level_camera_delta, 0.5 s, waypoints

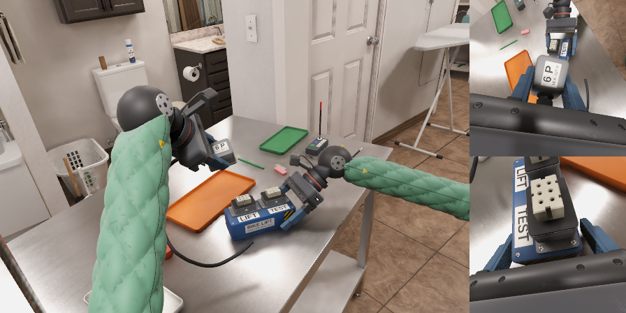R 62 582 706, -78 58 -24, -29 0 96, 98. L -65 327 600, 46 71 54, 27 47 -84, 41. Camera 603, -5 49 87, 100 10 0

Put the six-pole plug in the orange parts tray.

R503454501 L497509547490510504490
